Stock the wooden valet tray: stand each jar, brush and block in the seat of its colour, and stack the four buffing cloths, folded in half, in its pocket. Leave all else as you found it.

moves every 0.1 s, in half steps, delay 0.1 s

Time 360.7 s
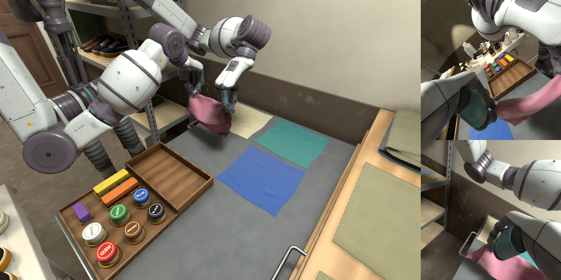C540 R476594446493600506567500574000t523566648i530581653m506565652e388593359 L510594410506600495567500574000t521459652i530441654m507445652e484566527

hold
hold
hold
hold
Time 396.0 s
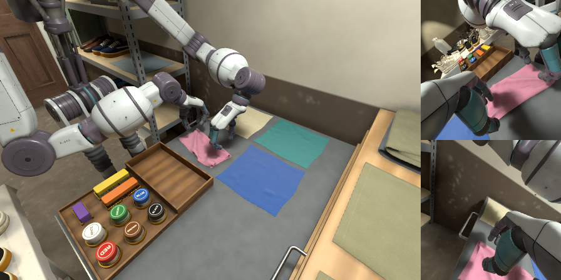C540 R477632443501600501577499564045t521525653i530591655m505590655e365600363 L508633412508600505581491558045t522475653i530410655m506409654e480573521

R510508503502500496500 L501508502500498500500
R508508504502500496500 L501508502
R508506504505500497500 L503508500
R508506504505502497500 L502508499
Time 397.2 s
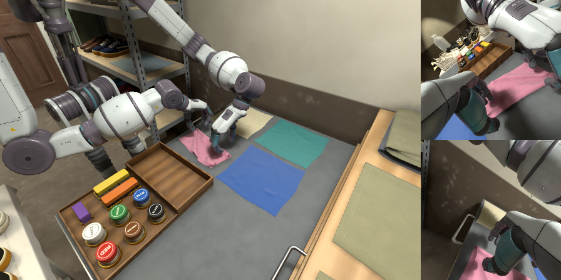C540 R482636446508599506578490562045t521525653i530591655m505590655e363601366 L509637413508599506580490559045t522475653i530410655m506409654e480573520

R508506504 L503508500
R508508504503502498500 L501508502500498497500
R508508504502500496500 L500508500
R505510504502500496500 L501510502
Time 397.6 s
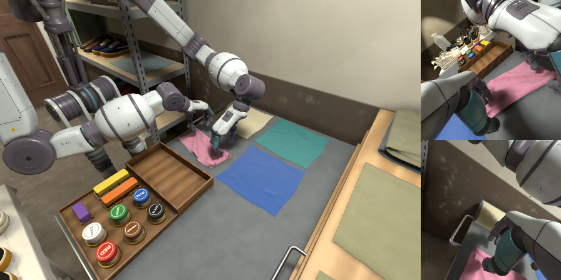C540 R484637446510599508577487562045t521525653i530591655m505590655e363601366 L509639413508599507579489560045t522475653i530410655m506409654e479574520

R505510504502500496500 L503508500
R505512504 L501508502
R507510503503500498500 L500508500
R504510502 L501508502500498500500
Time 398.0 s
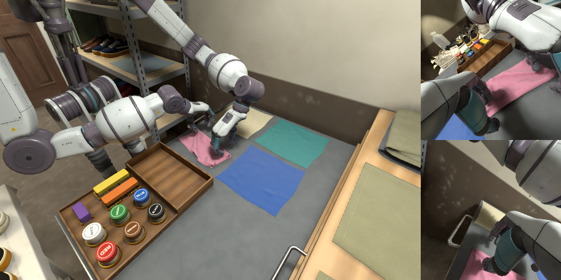C540 R485639447513599510577484562045t521525653i530591655m505590655e362601367 L509641413509599507579489560045t522475653i530410655m506409654e479574520

R503512500 L503508500
R500512500 L503506500
R500512500 L500508500502500499500
R500512500 L500506500
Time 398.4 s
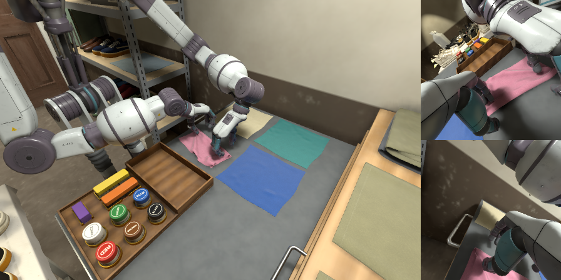C540 R486641448513599511577483561045t521525653i530591655m505590655e362601367 L510642413509599507578489561045t522475653i530410655m506409654e478575520

R500512500 L500506500
hold
hold
hold
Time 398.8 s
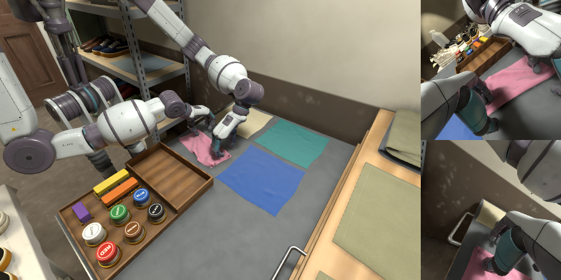C540 R486643448513599511577483561045t521526653i530591655m505590655e362602367 L510643413509599508578488561045t522475653i530410655m506409654e478575519

hold
R500504500 L501502502
R500506500 L501506502
R500504500500502500500 L501508502500498500500
L500506500
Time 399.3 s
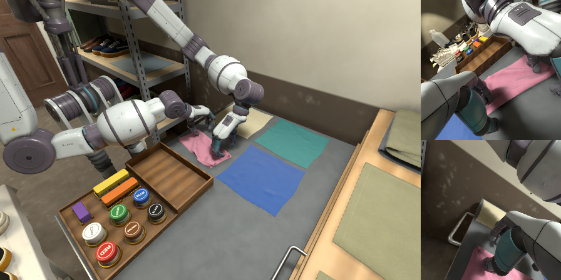C540 R486644447513599511577483561045t521526653i530591655m505590655e362602367 L510644413509599508578488561045t522475653i530410655m506409654e478575519

L502504499
R500502500
R499502498t501499500 L499502498i500499500
R495502496 L498502497
R490502492 L494502495
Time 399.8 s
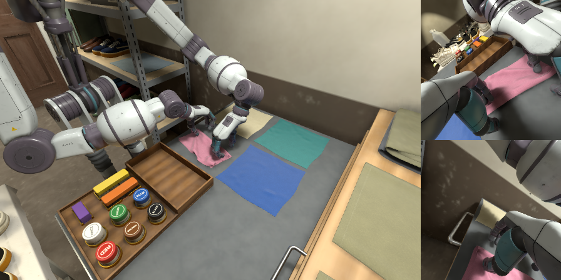C540 R486644447513599510578483561044t521526653i530591655m505590655e362602367 L510644413509599508578488562045t522475653i530410655m506409654e478575519

R485502489 L489502491i500498500
R481504484 L484502487i500497500
R477504482t500497500 L482502485500500500500
R476504480 L482504485i500496501
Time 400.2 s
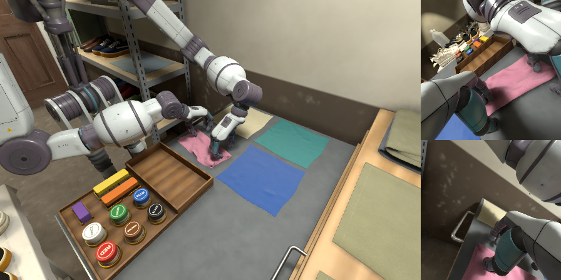C540 R483644446513599511578483561043t522527653i530591655m505590655e359601365 L508644412509599508578488562044t522475653i530411654m506410654e478576519

R476506480498500501500 L482504485498500501500
R479506480t500495501 L482504485m500499501
R479506480t500494501 L482504485
R480506482 L482504485i501494501
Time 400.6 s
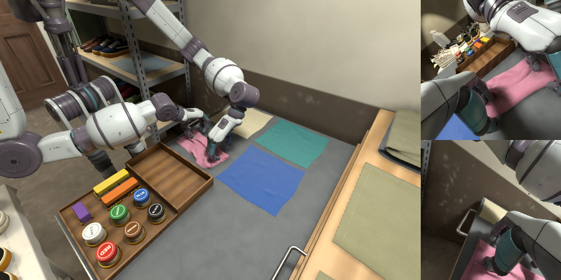C540 R479644442513599510578484561042t522528652i530591655m505590655e355601362 L504645409509599507578489562044t522475653i530412654m506410654e477577518

R481506484t500492501 L484504487
R486506488 L488504489
R490506490t500491501 L493502493i500493501m500498501
R494506492 L495502496
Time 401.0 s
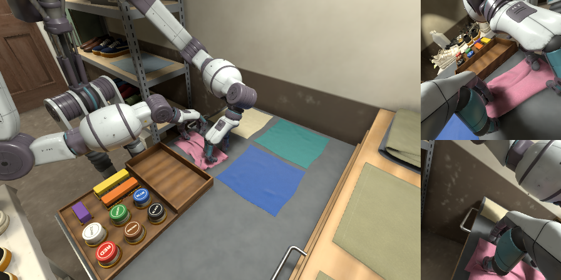C540 R475644440513599510578484561042t522529653i530591655m505590655e351600360 L502644407508599507578489562044t522475653i530412654m506411654e476578517

Rt500490502 Li500493501m500498501
Rt500490502 Lm500498500
Rt500489502
hold
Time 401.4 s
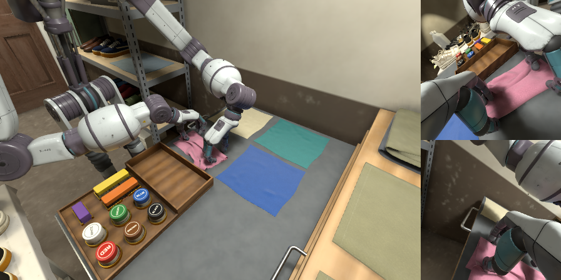C540 R475644439513599510578484561043t522528653i530591655m505590655e351600359 L501644406508599507578489562045t522475653i530409655m506410655e476578516

Li500496500
R499508496498500501500t500489501 L499504498500500500500
R499510496496500505500t499489500 L500506500498502504500
R500510497495498506500 L502506499496502505500
R500508497494498509500t499489500 L503506500495502506500
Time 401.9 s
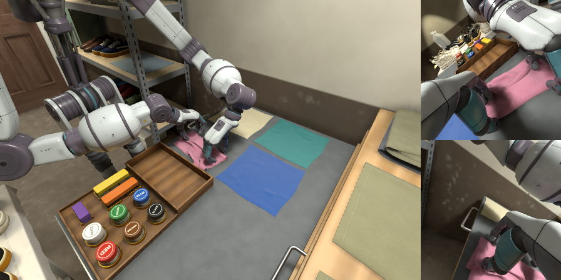C540 R475644439511599509578486561044t522526654i530591655m505590655e352600360 L501644406508600506578491562046t522475653i530409654m506409654e476578516

R500508497492500510500 L501506502495500506500i500497501
R502506499493500507500 L501506502496500505500
R500504500495500506500t500496501i500499500m500499500 L501504502496500505500i500498501
Rt501505499i500497499m500498499 L500504500
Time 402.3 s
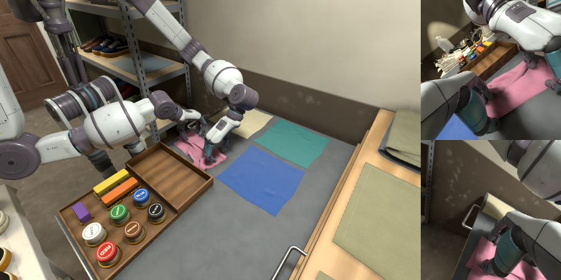C540 R475644439505600504578493562050t521520653i530591655m505590655e356600361 L501645407503600502579496562046t522475653i530408655m506409654e475578517

R500504497t501512499i500494499m501496499 Lm499500500
Rt501516498i500493499m501496499
R500504500t501511498 L500506500i500499500
Rt500505500m500497500
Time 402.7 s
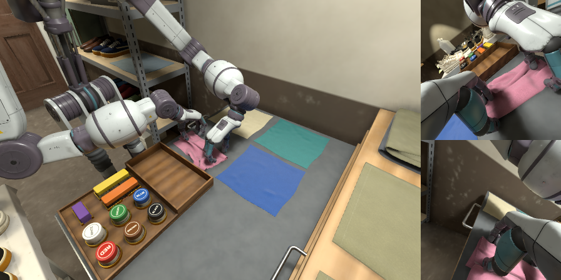C540 R475645439504600503578495562037t522529653i530586654m506588654e356600361 L501645406501600501579499561046t522475653i530408655m505409655e475578517

Rt500499500m500497500
Rt500497501 Lm501500500
Ri500500501 Li500499500
Rt500498501 Lm501501500
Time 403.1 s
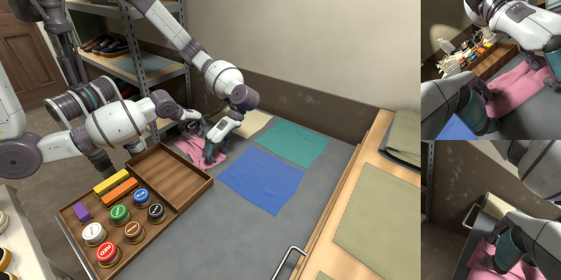C540 R475645439504600503578495562031t522532652i530583653m506584654e356600361 L501645406501600501579499561046t522475653i530409655m506409654e475578517

Rt499494501i500509501m499507501
R500506500t500501501i500501501m499499501 Lt500497500i500503500m500503500
R503506500t500504500i500496500m500496500 L502506503t500495500i500505500m500505500
R504506502t500505500i500495500m500495500 L505506504i500505500
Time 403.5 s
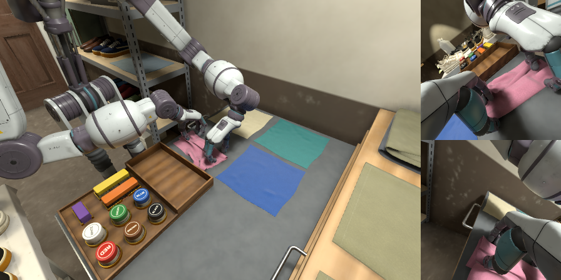C540 R475645439504600503578495562036t521531653i529587655m505586655e356600361 L501645406501600500579499561043t522473653i530409655m506411654e475578517

R505506504t500506500i500494500m500495500 L507506507t500496500i500506500m500505500
R508504504t500501500i501495500m500495500 L507506507t500496500i500501500m500505500
R509504506i501494500m500495500 L509506509m500505500
R509504506i500494500m500495500 L509506509t500496500m500505500
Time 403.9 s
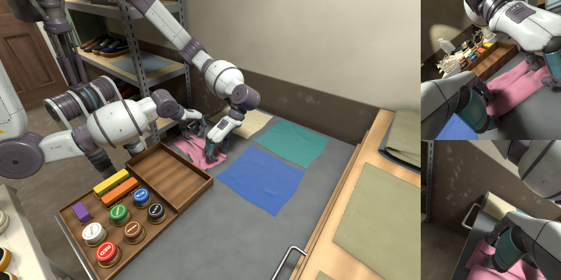C540 R476645439504600503578495562027t521532654i530579655m506579654e357600362 L502645407501600500579499562034t522468653i530410655m506417654e475578517

R507504507i500494500m500495500 L509506509t500496500m500505500
R507504507i500494500m500495500 L507506507m500505500
R507504507i500493500m500495500 L509506506t499496500m500505500
R506504505i500493500m500495500 L510506508t499496500m500505500
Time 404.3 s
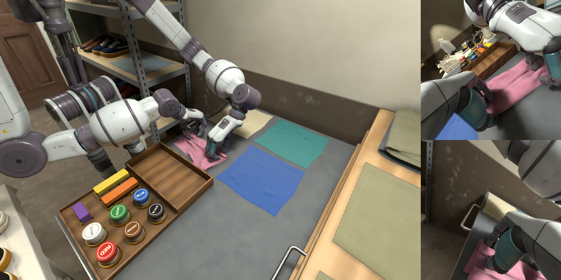C540 R477645440504600503578496562023t521530654i530573655m506573654e359601363 L503645408501600500579499562028t522464653i530408655m506423655e475578517

R505504504i500493499m500495500 Lm500506500
R505504504i500493499m500495500 L507506507t500496500m500506499
Ri500494499m500495500 Lt500496500m500506499
Ri500495500m500495500 Lt500496500m500507499
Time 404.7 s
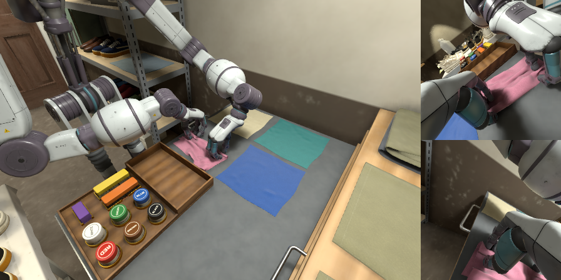C540 R478645441504600503578495562016t521530654i530564655m506567655e360601363 L504645409501600500579499562021t521459653i530409655m506427655e476578518

Rm500494500 Lt500496500
R501506502t501508499i500499500m500498499 Lt500496500m500507499
Rt501516497i499494498m501496498 Lt500496500m500501499
Rt502524494i499489495m501494496 Lt500495500
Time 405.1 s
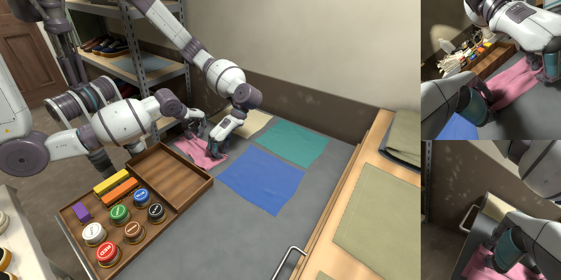C540 R478645441504600503578495562010t521532654i530561654m506563655e360601364 L504645409501600500579499561014t522456654i530412655m506431656e476577518

Rt502524493i499487494m501493496 Lt500495500
Ri499488495m500494497 Lt500495500
Lt500495500
Rm500496499 Lt499494500
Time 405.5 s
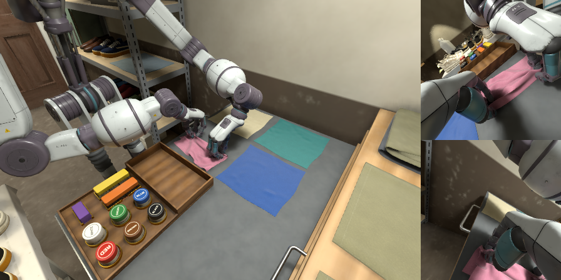C540 R478645442504600503578495562000t520541652i529559654m506559652e360601364 L504645409501600500579499562010t522450654i530411655m506430655e476577518

Rt503520494m500496499 Lt500493498i500505499m500503499
Rt503521494 Lt501486494i500510498m500506497
Rm501496499 Lt502480491i500515497m500509496
Li500513497
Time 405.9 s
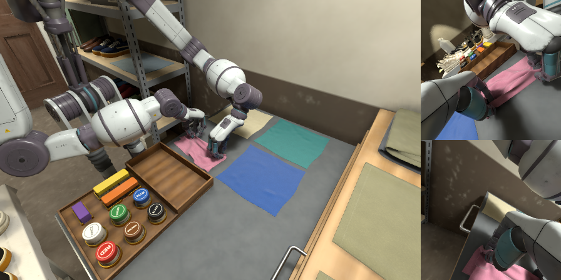C540 R478645442504600503578495562000t520540652i528559654m506557653e360601364 L504645409501600501579499562000t523443652i530416654m506431654e476577518

Rt503521494m501496498
hold
R500506500
Rt503522493
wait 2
R500500500 L501498502
R500494500498500501500 L500492500
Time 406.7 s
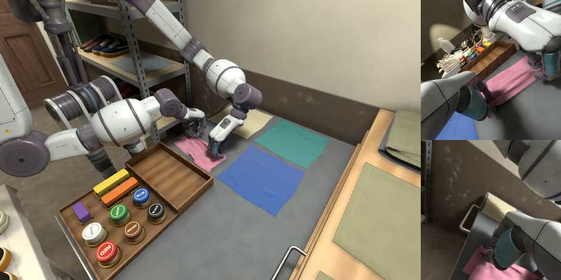C540 R478645441504600503578495562000t520541653i528560654m507558653e360601364 L504645409502600501579498561000t524441651i530420653m505431654e476577518

R500480497 L502480499501498502500
R499466498500500503500 L499466496t500486494
R497450495500498503500 L497454495498498501500
R493444493499498506500 L493446493497498500500m501507497
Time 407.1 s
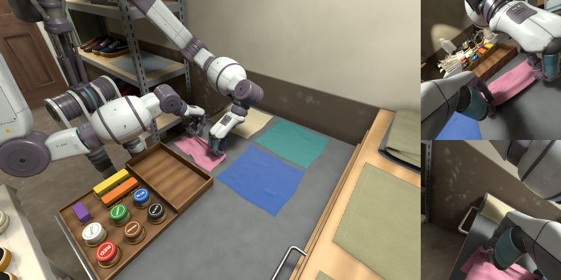C540 R478640441503600502578496562000t520541653i528560654m507557653e361601363 L504640409501600501578499562000t524440651i530420653m505432654e477577518

R492440489499496506500 L493444493497496500500
R490442485502496506500 L492442489496496498500
R489444481503494505500 L489444488496494498500
R486442480503494505500 L488444486495494496500
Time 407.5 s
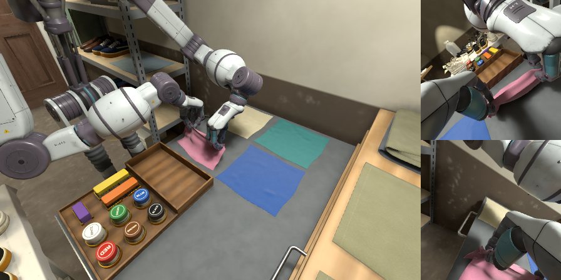C540 R476628438500600503577499564000t520541653i528560654m507557653e364599360 L503629407503600499577499564000t524440651i530420653m506432654e478575521

R487442482503494505500 L488444486495494496500
R487444482505496507500 L488444486495496496500
R484448477503494508500 L486446483495496496500
R481450472502494506500 L482448478493494497500
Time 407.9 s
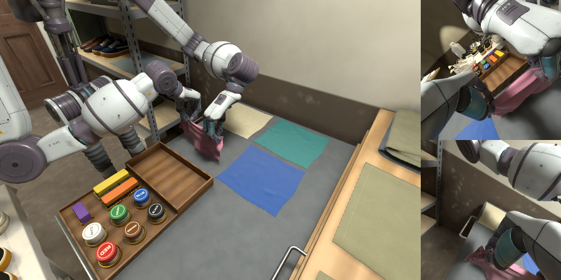C540 R473617435497600505574499567000t520541653i528560654m507557653e366597355 L501617404506600496574499567000t524440651i530420653m506432654e479573523

R476458466503494505500 L478456472493494497500
R471464462505496507500 L472462466495494496500
R466472455505496507500 L467470460494496495500
R464478455503496505500 L463476458494496495500
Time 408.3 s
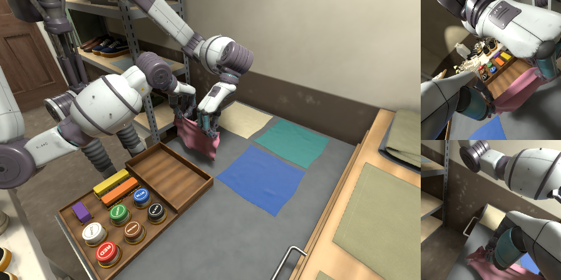C540 R468608428493600507572500570000t520541653i528560654m507557653e366594348 L496609398509599492571499570000t524440651i530420653m506432654e479574522

R462486453503494505500 L462484456495496496500
R462488453503494505500 L462486456495496496500
R462486453503496505500e462484466 L464488455495496496500
R462488453503498505500 L462488456495496496500
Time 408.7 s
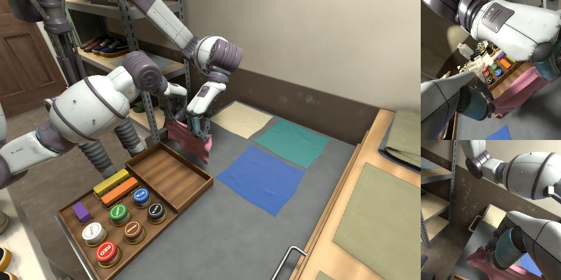C540 R460605418491599509569500572000t520541653i528560654m507557653e359591339 L489605389512599489569500572000t524440651i530420653m506432654e478576517

R461490454503496505500 L461492454497496495500
R461494454 L459494455
R460496453502498503500 L461496454e486520459
R458500454 L461498454497500500500e485520457
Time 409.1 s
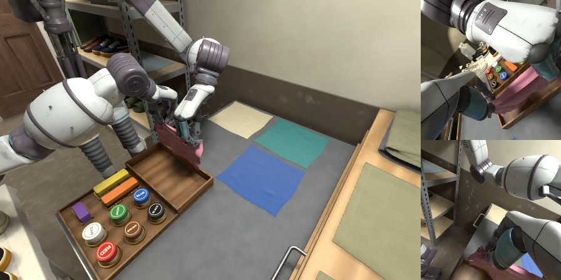C540 R452603409488599511568500574000t520541653i528560654m507557653e351587332 L481603380515598487568499574000t524440651i530420653m506432654e476579510

R458500454 L459502455
R456502455 L459504455
R458502454 L459502455
R458504454 L459504455
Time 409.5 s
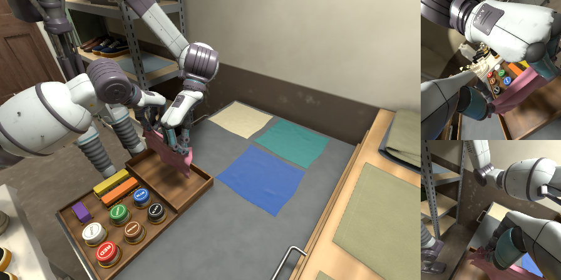C540 R444603400488599511568500574000t520541653i528560654m507557653e339581325 L473604371515598486568500574000t524440651i530420653m506432654e473583501

R458504454 L459502455
R459502455e443466474 L459502455
R463502460 L464502459
R466504465 L469504466
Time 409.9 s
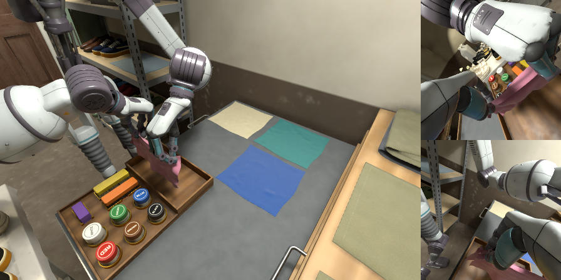C540 R436604390488599511568500574000t520541653i528560654m507557653e328574319 L465604362516598486567500574000t524440651i530420653m506432654e471585492

R474502474 L478502476
R483502483 L486500483
R493502493 L493502493
hold
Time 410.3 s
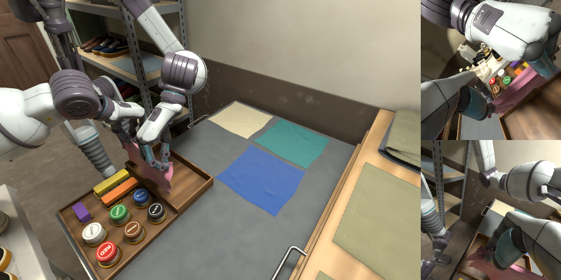C540 R431604386488599511568500574000t520541653i528560654m507557653e320569315 L461605357516598486567500574000t524440651i530420653m506432654e470587487

R500500500
hold
hold
hold
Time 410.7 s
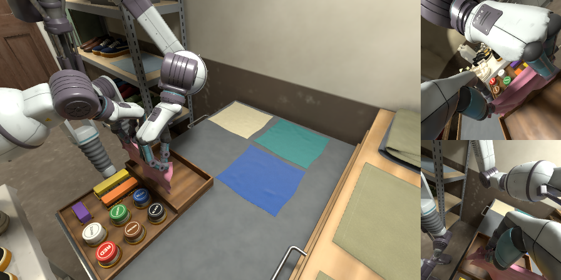C540 R431604385487599511568500574000t520541653i528560654m507557653e320568315 L461605357516598486567500574000t524440651i530420653m506432654e469587487

hold
hold
hold
hold
